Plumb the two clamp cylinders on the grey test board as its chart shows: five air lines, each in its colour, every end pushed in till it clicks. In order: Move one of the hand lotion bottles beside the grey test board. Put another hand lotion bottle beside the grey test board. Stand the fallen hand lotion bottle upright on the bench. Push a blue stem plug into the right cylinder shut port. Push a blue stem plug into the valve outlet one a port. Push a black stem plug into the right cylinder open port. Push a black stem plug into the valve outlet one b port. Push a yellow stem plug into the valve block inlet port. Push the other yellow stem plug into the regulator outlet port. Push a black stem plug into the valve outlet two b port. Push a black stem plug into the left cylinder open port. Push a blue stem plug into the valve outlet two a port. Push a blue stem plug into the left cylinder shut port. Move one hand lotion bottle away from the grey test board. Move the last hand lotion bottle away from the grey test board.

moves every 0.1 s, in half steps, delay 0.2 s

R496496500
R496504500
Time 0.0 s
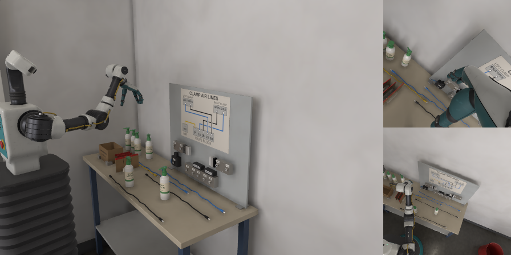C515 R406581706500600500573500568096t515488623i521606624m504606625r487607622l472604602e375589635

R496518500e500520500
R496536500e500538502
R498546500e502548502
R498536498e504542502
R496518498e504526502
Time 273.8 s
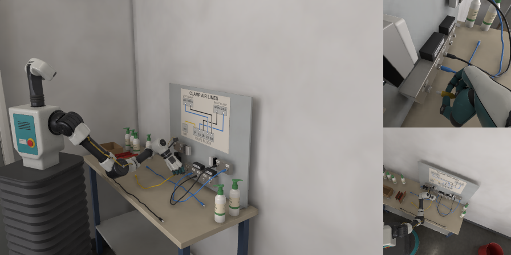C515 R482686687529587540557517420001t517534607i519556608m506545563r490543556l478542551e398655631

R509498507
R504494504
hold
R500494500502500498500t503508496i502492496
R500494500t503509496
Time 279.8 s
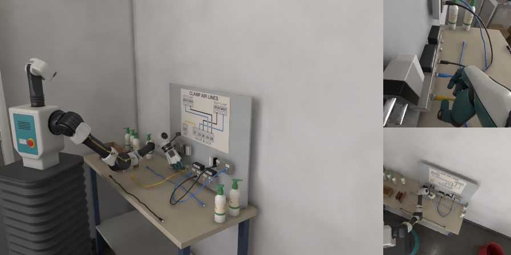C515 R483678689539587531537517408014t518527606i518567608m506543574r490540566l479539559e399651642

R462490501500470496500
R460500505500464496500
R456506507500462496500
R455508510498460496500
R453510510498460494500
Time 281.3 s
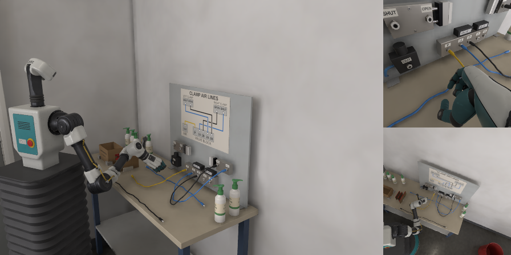C515 R441684696506584553597507478014t518527606i518567608m506543574r490540566l479539559e377668608

R409514519502460496500
R415508519502460496500
R419500518500460498500
R425496516500460500500
R431492517500460498500
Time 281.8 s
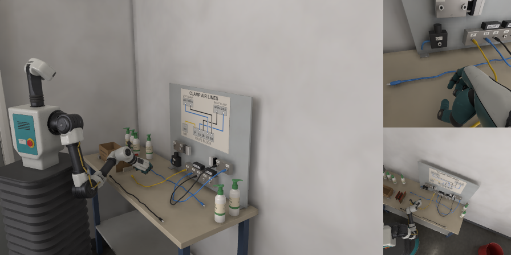C515 R419688700490584554599504513014t518527606i518567608m506543574r490540566l479539559e360672604

R435496517500460498500
R443504516502464496500
R453514514502470496500
R468526506502480498500
R482532503502490500500
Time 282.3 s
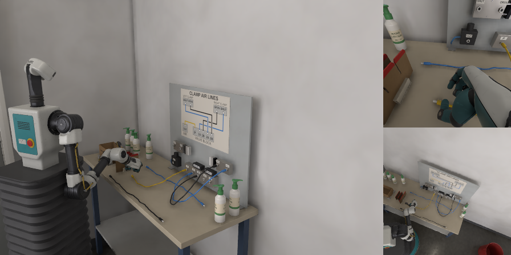C515 R403689704476584548590501543014t518527606i518567608m506543574r490540566l479539559e352672604

R492524501
R496506502500498500500
R498498502
hold
hold
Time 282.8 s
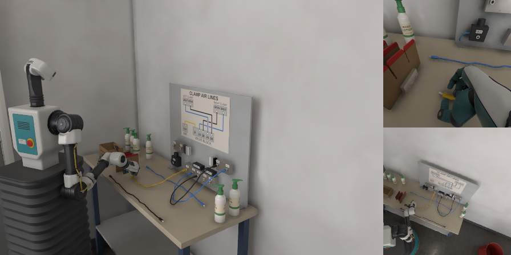C515 R401693704474584548588500548014t518527606i518567608m506543574r490540566l479539559e350672602

hold
hold
R500500502
hold
hold
R498498502
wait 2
R504514506500506500500t500502500i500498500
R509530511500512500500t500506498i501494498m500500498r500501498l500500499
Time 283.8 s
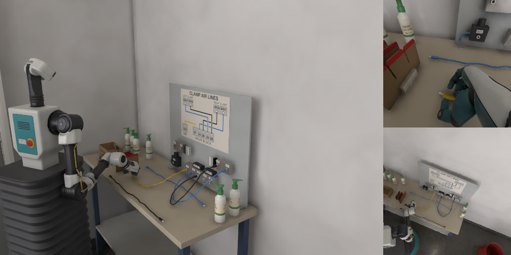C515 R401693704474584548588500548014t518527606i518567608m506543574r490540566l479539559e351672603

R511540513500514498500t500502499i500498499m499500500r500501500l501500500
R509536509500510498500t500506498i501494498m500500498r500500498l500500498
R504528506t500499501i500499501m500500501r500500501l500500501
R500518502500502500500t500504499i500495499m500500499r500500499l500500499
R498508502t500498502i499503502m500500502r500500502l500500501
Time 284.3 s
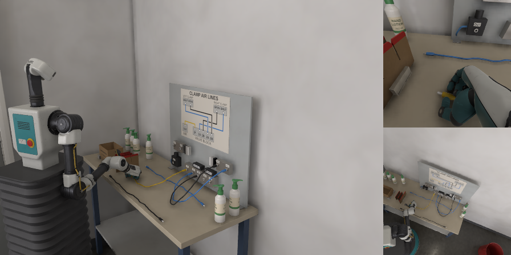C515 R403702706478584550591500541005t518532605i518561606m506543573r490540565l479539558e348673605

Rt500498501
Rt500497501l500500502
Rt500499500i501495500
Rl500500501
hold
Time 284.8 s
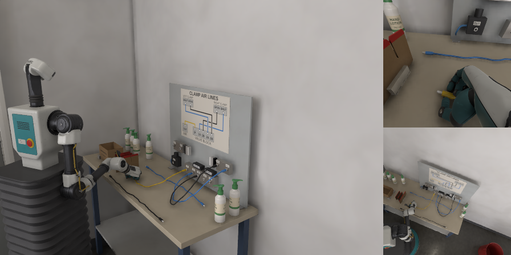C515 R404702706479584550592499540007t518530606i518561608m506543573r490540565l479539559e347673606

R498508502500500502500i500495500
Ri500495500r500500501
Rt500502500i500498499
Rt500508497i501494496m500500499r500501499l500501498
Rt501513495i502490494m500500497r500500497l501501497
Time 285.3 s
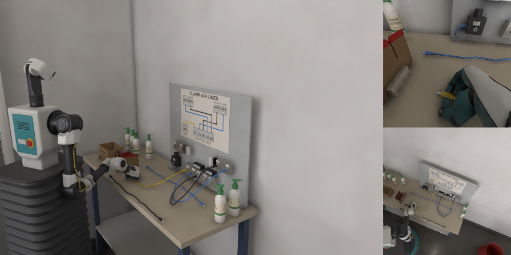C515 R404702706479584550592499540004t518531606i519556608m506543573r490540565l479539559e347673606

Rt501514494i502488493m500500497
Rm500500497r500500497l501501498
R496500500502500502500i502488493m500500497r500500497l500500498
R496492500504500504500t501513493m500500497r500500497l500500498
R496480500508500505500t501514493i501487492m500500497r500500497l500500498
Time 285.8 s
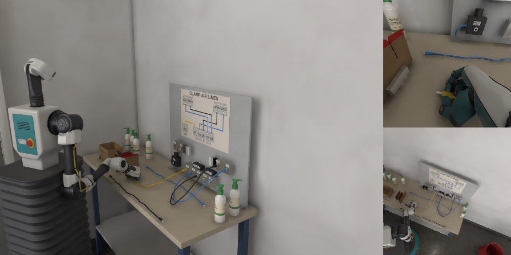C515 R404702706479584550592499540000t518534606i521556608m506543569r490540561l479540556e348673605

R498470500515500507500t501512494i502489494m500500497l500501498
R498466500523500510500t501507496i502492496m500500497r500501497l500501498
R498466500529500512500t500506497i500493497l500501498
R498468500529500512500m500501498l500501498
R498472500527500512500r499501499
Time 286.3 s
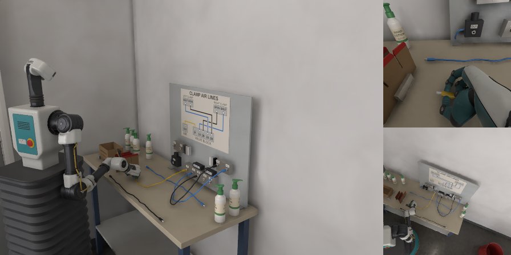C515 R403696707473574562592500540000t518534607i520556608m507543564r491541557l479541552e351671599

R498480502519500509500m500502499
hold
R498496502r500502499
hold
hold
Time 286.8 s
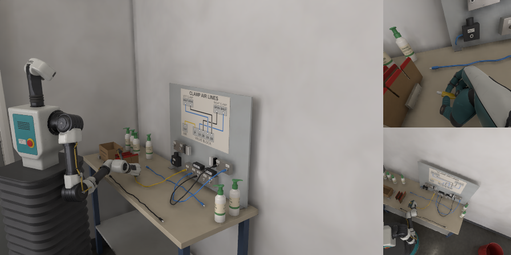C515 R403692707469563571592500540001t517534607i519556608m506545562r490543556l478542551e354670594

R512496505498506504500
R527492508494512506500
R543488511491520509500
R549488512489524511500
R555486514487530511500
R557486512487534509500
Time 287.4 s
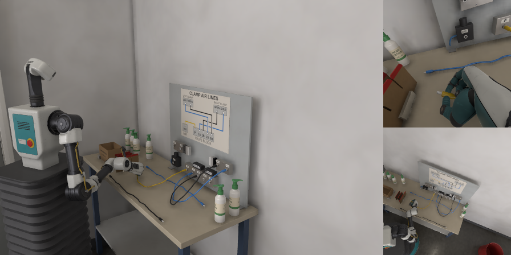C515 R411690709474565571596508528001t517534607i519556608m506545562r490543556l478542551e359671599

R557486512489536509500t500506497i502492495
R553488510491536509500t500508496i502490494
R549488510490536507500t500509495i502489493
R545492511490536507500t500511494i502488493
R539496515490536507500t500512493
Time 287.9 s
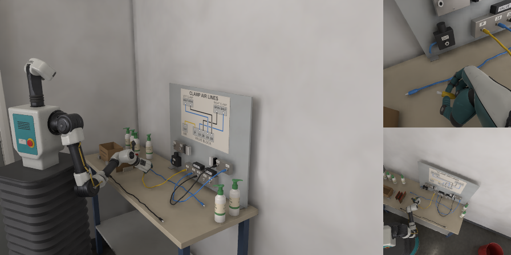C515 R426688711490570571598517497001t517534607i520555608m506546563r490543556l478542551e365671611

R535500517491536509500t502511494i499490494
R532502520489534509500t502509495i499491495
R532502522489534509500t502508496i499492496
R534502523489536509500t501506496i500493496
R540500523489536509500t501506497
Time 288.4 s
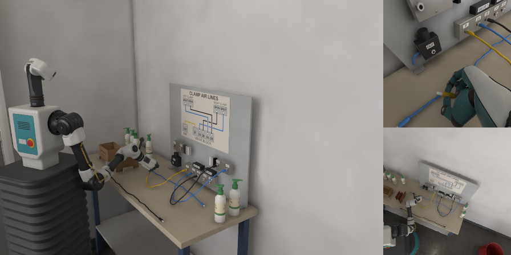C515 R436689715505576565591523466001t515534607i519555608m506546563r490543556l478542551e366670629

R546498521491536509500
R549496516491534509500
R553492510491536509500
R554488504493536509500
R552486498492532507500
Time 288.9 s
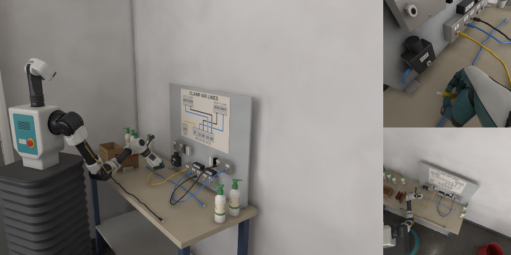C515 R449689720517582555574526438001t516534607i519555608m507546563r490543556l478542551e374663646

R544486495494526506500
R532486494496520504500
R522488494498516502500
R512492495498508500500
hold
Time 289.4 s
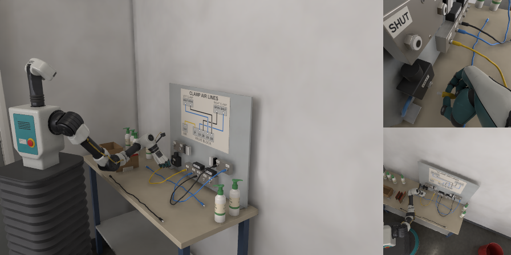C515 R460687719524585547558526423001t516534607i519555608m507546563r490543556l478542551e382655655

hold
R496496500500500500500
hold
hold
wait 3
R506496502
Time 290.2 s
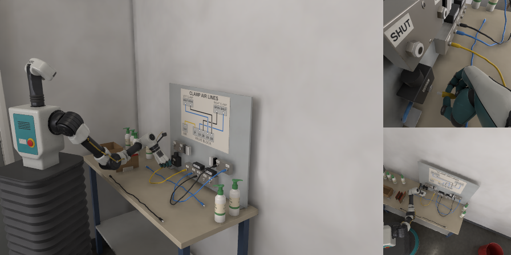C515 R460687718525585546557526422001t516534607i519555608m507546563r490543556l478542551e382654656

R514496505
R517496507
R510498505
R504494504
hold
R500492500500500500500t501507496i502491495
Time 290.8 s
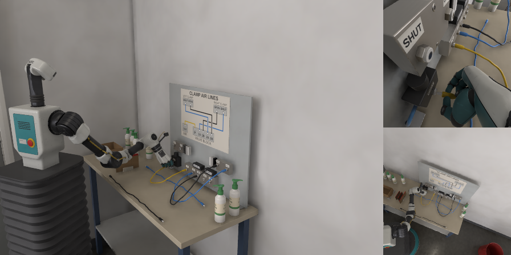C515 R463687720525585546557526422001t515534607i519555608m507546563r490543556l478542551e384652658

R502492500t501509495i502490494
R500494500t500506496i501493496
R500494502t501506497
hold
Ri502492496
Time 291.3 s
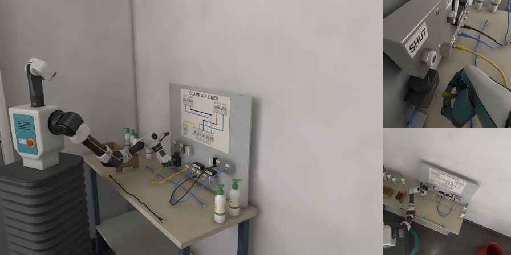C515 R464687720525585546556526422001t515534607i519555608m507546563r490543556l478542551e385651658

Rt501508496i502491495
Rt501509495i502490494
Rt502511494i502489493
R498494502500506500500t503516490i503484489m500499501
R496492504500514500500t504520488i505480486
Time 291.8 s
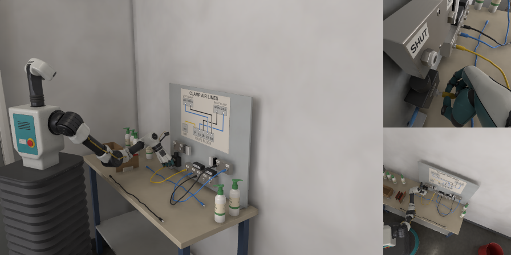C515 R464687720525585546556526422001t515534606i519555608m507546563r490543556l478542551e385651658

R498490506500516500500
R503492508500514500500t504520487
R507492508500512500500m500501499
R509490509500512500500
R509490509500514500500
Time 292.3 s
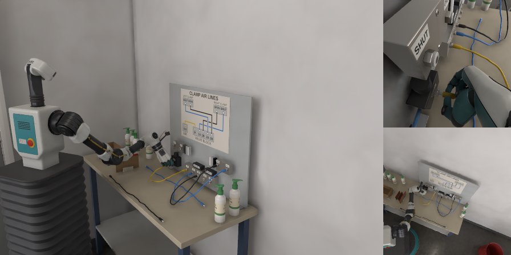C515 R464686721529586543548526416000t514535606i519555608m507545563r490543556l478542551e385648663

R511490511500516500500
R511490511500516500500
R511492511500514498500
R511492511500510498500
R511494511
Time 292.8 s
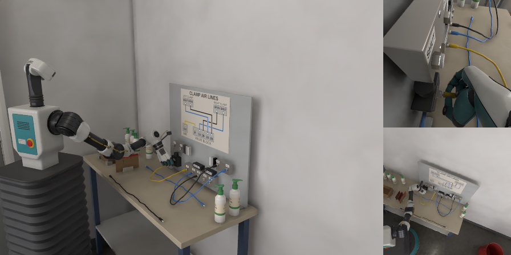C515 R465686722533587538537525410000t512536606i519555608m507545562r490543556l478542551e386642668

hold
hold
hold
R509492509
R511492509502502500500
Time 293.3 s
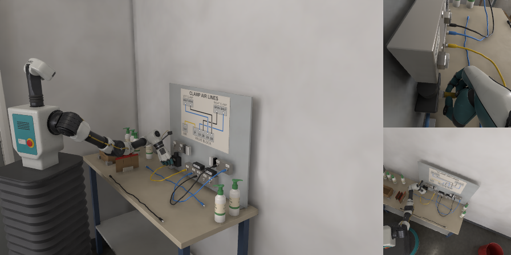C515 R466686723534587536534525409000t512536606i519555608m507545562r490543556l478542551e386640670

hold
R511492509
hold
R511494509
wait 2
R502494502t509519489i504480486
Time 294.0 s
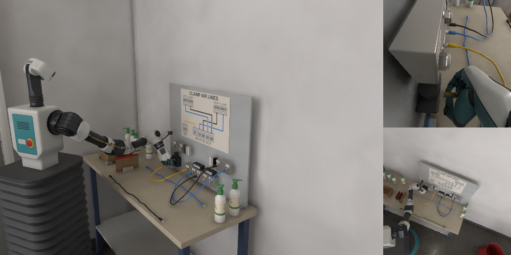C515 R466686723535587536533525409000t511536605i519556608m507545562r490543556l478542551e387639671

R494492496t509517491i504481488
R492494497t509516491i504482489
Rt507516491i503483489
Rt507511495i502490493m500499503r500499502l500499501
Rt505500498i500502497m500499506r500499503l501499503
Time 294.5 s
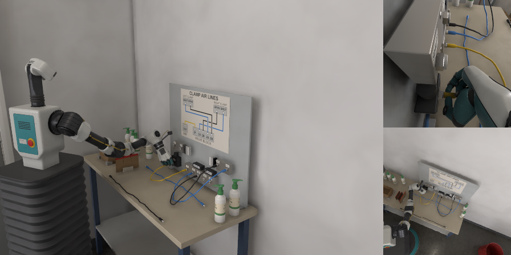C515 R466686722535586537533525409000t512535606i519555608m507545562r490543556l478542551e386641669

Rt504493500i498511499m500498508r500498508l501497506
Rt504492500i498512500m500500506r500499505l501498507
Rt502492502i498510501m500501504
Rt501497500i500503500m500500504r500500502l500500502
Rl500500501
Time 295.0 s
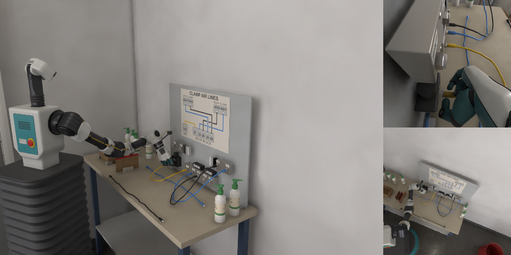C515 R466686723535586537533525409014t517527607i517567608m507544571r490541563l479539558e386641669

R498494496i500499500r500500502
R493484492
R487472489r500499501
R483460483r500499501
R480458481
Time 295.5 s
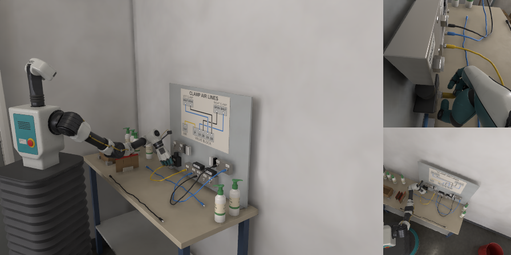C515 R465684721535586537533525409014t518526606i517567608m507544574r490541565l479539559e386643668

R487470487
hold
hold
hold
hold
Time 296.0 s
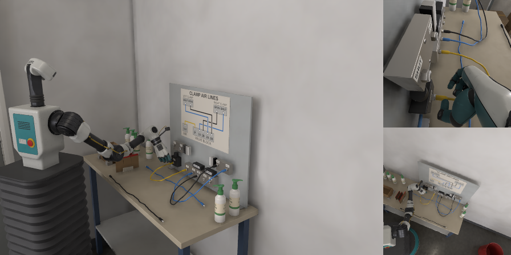C515 R463678719535586537533525409014t518526606i517567608m507544574r490540566l479539559e385645666

hold
R496494496
R496494496
hold
hold
R489480491500496498500
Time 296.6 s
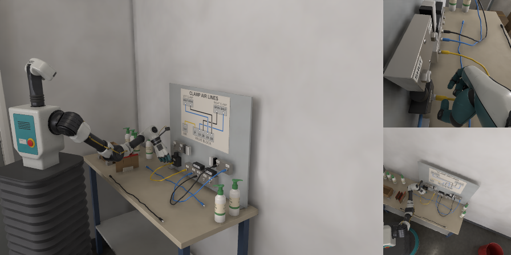C515 R462678719535586537533525409014t518526606i517567608m507544574r490540566l479539559e385645665

R479468484500490498500
R474472480502482496500
R473488482504474496500
R473502484504466494500
R475508488501464492500
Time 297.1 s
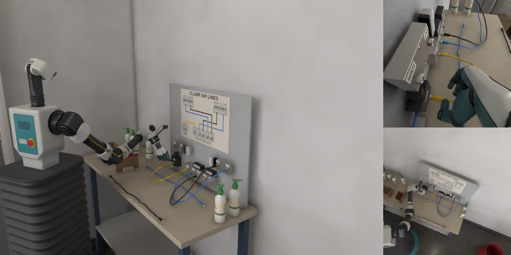C515 R459674716533585540541525413014t518526606i517567608m507544574r490540566l479539559e382652659

R475512486501464492500
R473512482501464490500
R472510476501464488500
R470506474499464488500
R466500473501464490500
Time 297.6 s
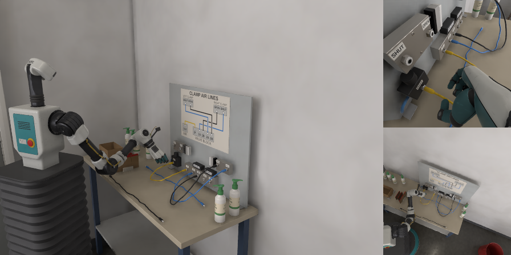C515 R452677713525583551568523430014t518526606i517567608m507544574r490540566l479539559e377662645

R462496473501464490500
R458490473503464492500
R454486474504466494500
R456484477504470494500
R463484483502476496500
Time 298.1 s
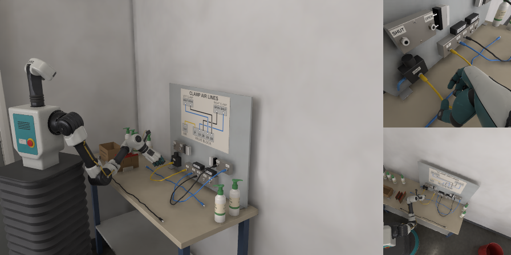C515 R442676706513580558589516458014t518526606i517567608m507544574r490540566l479539559e373669627

R477488492502486498500
hold
hold
hold
hold
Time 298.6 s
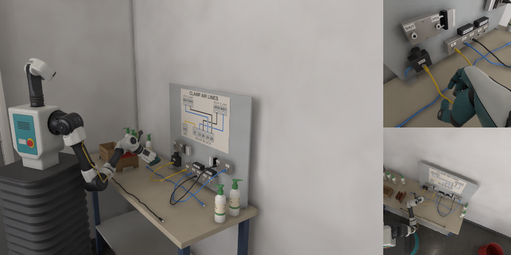C515 R437675703508579561594515468014t518526606i517567608m507544574r490540566l479539559e372670620

hold
R500498500
hold
hold
hold
B497500504
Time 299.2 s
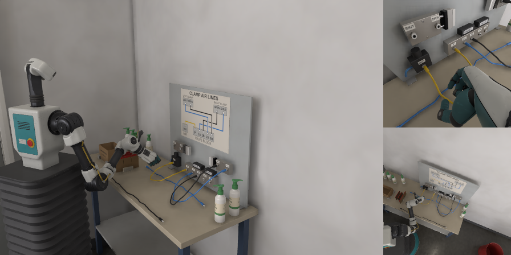C515 R437675703508579561594515468014t518526606i517567608m507544574r490540566l479539559e372669620

B490500514
B478501528
R494494494 B467501543
B457500556
B450499566
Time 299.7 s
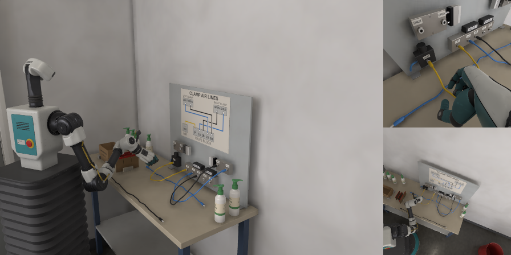C515 R428675707503579561596515475014t518526606i517567608m507544574r490540566l479539559e369670617

B446499572
B443499575
B443498575
B447498570
B453499562
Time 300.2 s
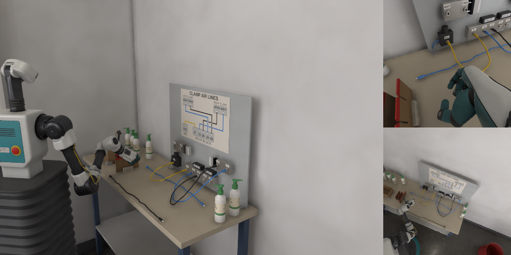C515 R395675708488579560599515501014t518526606i517567608m507544574r490540566l479539559e362669608

B460500553
B471500539
B482500524
hold
hold
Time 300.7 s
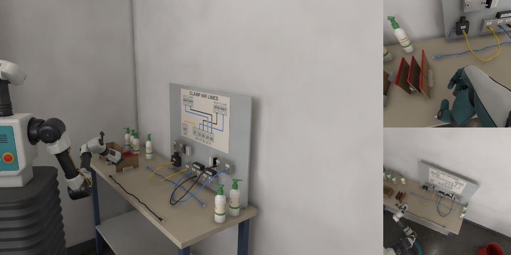C515 R375674704478579557597515517014t518526606i517567608m507544574r490540566l479539559e358669601

hold
hold
hold
hold
R498496498
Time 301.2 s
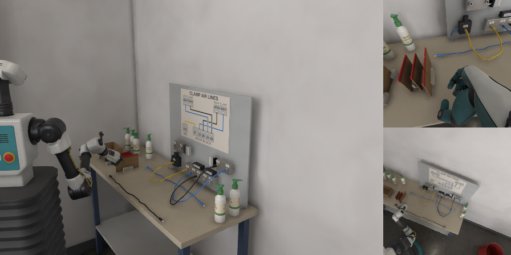C515 R374675705478579557597515518014t518526606i517567608m507544574r490540566l479539559e358670601

hold
hold
R490502505500492498500
R483508507500484496500
R473520508501476492500
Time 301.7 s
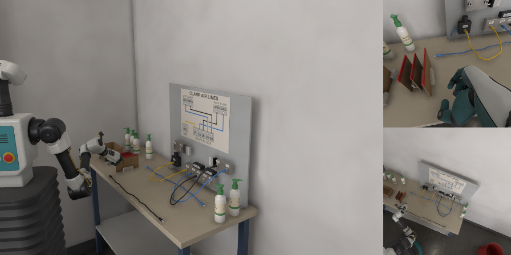C515 R374675706477579557597515519014t518526606i517567608m507544574r490540566l479539559e358670601

R469532508501472490500
R468542506501468488500
R474542500501468488500
R484528495499468488500
R491512493499468490500
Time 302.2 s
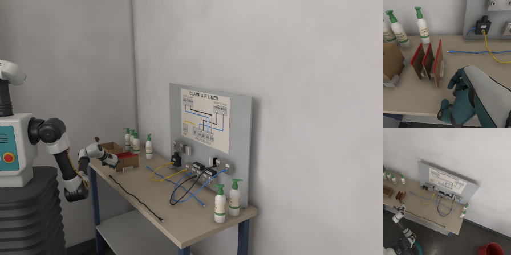C515 R367684707471581550590506543014t518526606i517567608m507544574r490540566l479539559e355671596

R495514492499472490500
R495528492499478492500
R496536494500488496500
R496532498502494498500
R496520498
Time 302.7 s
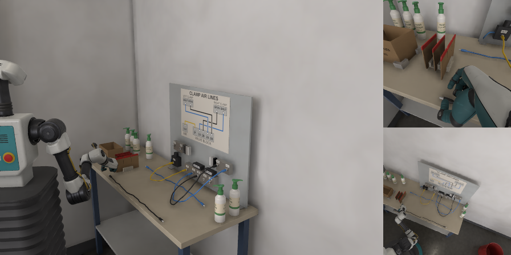C515 R366691705467584543580500561014t518526606i517567608m507544574r490540566l479539559e359671591

hold
hold
hold
R506514504500504500500t499501500i500498499
R511530507498506500500t500506499i501494498m500500498r500500498l500501499
R511538509498506500500t500502499i500498499m499500500r499500500l500501500
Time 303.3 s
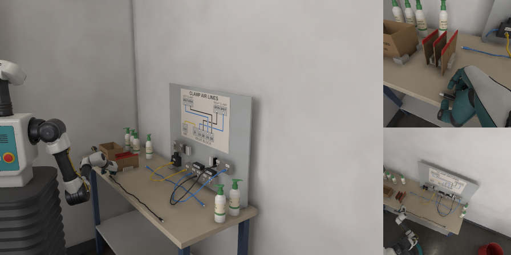C515 R366694705467584543579500561014t518526606i517567608m507544574r490540566l479539559e359671590

R507536508500504500500t501506498i501494498m500500498r500500498l500500498
R502528502t500499500i500499500m500500501r500500501l500500501
R500516500500502500500t500504499i501495499m500500498r500500499l500500499
R498506498t500498502i500503502m500500502r500500502l500500501
R498506498i499503502l501500501
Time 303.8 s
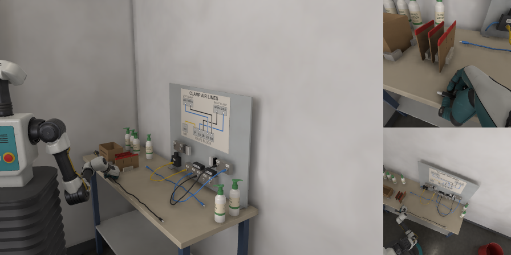C515 R368702707468584544581500558006t518531605i518562606m506543573r490540564l478539559e358671591

hold
Rt500504500i500495500
hold
hold
Rt500498500i501495500
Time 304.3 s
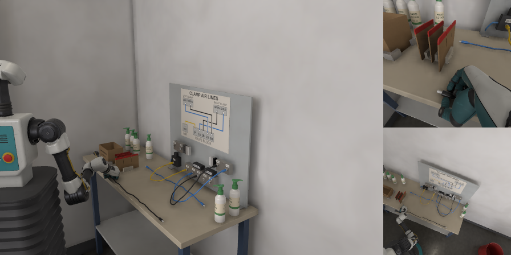C515 R368702707469584544582500558005t518532606i518561608m506543573r490540565l479539559e357671591

hold
Rt499501499i500498499m500500501
Rt500508497i501494496m500500498r500501498l500500498
Rt501513495i502490494m500500497r500500497
Rt501514494i502488494m500500497r500500497l500500497
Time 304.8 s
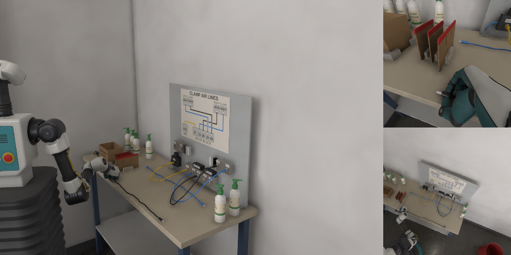C515 R368702707469584544582500558002t518532606i519557608m507543573r490540565l479539559e357671591

Rm500500497r500500497
R496504498i500488493m500500497r500500497l501500498
R496496498502500502500t501514493m500500497r500500497l501501498
R498486498506500504500m500500497l500501498
R498474498513500509500i500487492m500500497r500501497l500500498
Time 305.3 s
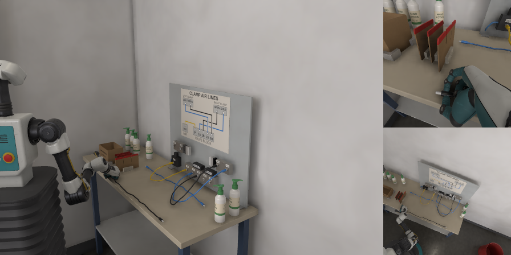C515 R368702707469584544582500558000t518535606i522556608m507543568r490540561l479540556e357671591

R498466500517500513500t502510495i499490495m500500497l500500498
R498464498521500516500t502506497i500494497m500500497r500501498l500501498
R498466498525500518500m500501498r500501498l500501498
R498468498525500516500
R498476500521500514500m500501499r499501499l500501499
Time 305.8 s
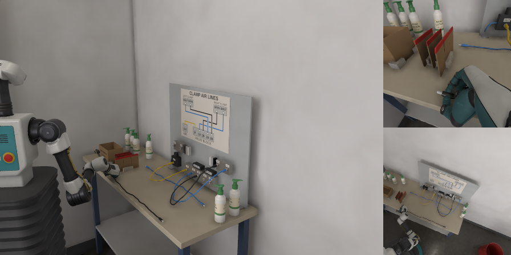C515 R368696707461574555582501558000t517534606i519556608m507544563r490541557l479541552e363670585

R498484500513500509500
hold
hold
hold
R507480510502504504500
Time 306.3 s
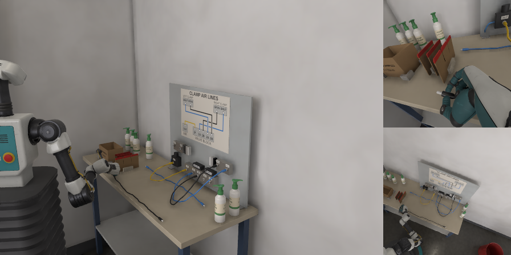C515 R368691707455563563582501558001t517534606i519556608m507545562r490542556l478542551e366669582

R514460519505508510500
R520434529507510515500
R521422532508512519500
R519406537510514523500
R515398535512514525500
